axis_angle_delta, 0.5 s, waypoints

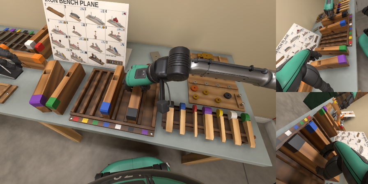R 407 -53 884, 28 -9 -96, 33 95 0, 29, tips 14 24 124, 24 68 125, 6 69 125, -10 43 56, -22 42 51. L 468 401 969, 0 0 -100, -34 94 0, 96, tips 15 12 123, 21 -106 124, 4 -106 125, -13 -107 122, -28 -104 102. Base. Camera 133 -11 1276, 55 -9 -83, -14 -99 2

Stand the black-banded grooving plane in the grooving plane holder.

right position: 0.6 -0.3 -1.0; rotation: 0.25 0.97 -0.02 4.7; gripper: 1.4; thumb: 0.1 2.3 -0.7; index: -0.1 -1.3 -0.3; middle: 0.0 -1.2 -0.4; ring: 0.0 0.0 0.0; little: 0.1 -0.1 0.1
left position: 0.0 0.0 0.0
